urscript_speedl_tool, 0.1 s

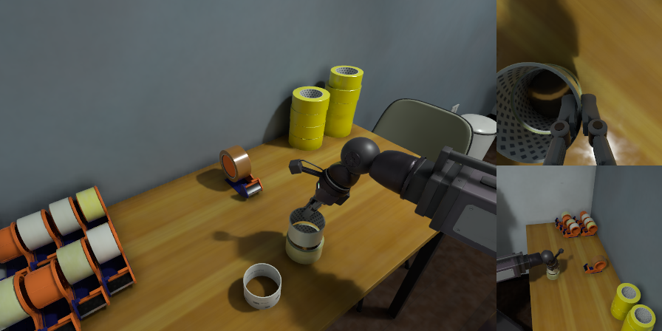R 133 517 499, -42 90 11, 20 -3 98, 4. Camera 609, -1 60 80, 100 2 0

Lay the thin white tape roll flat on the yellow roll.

speedl(in_tool([-0.015, -0.002, 0.035, 0.00, 0.00, 0.00]), a=5)
rq_move(255)
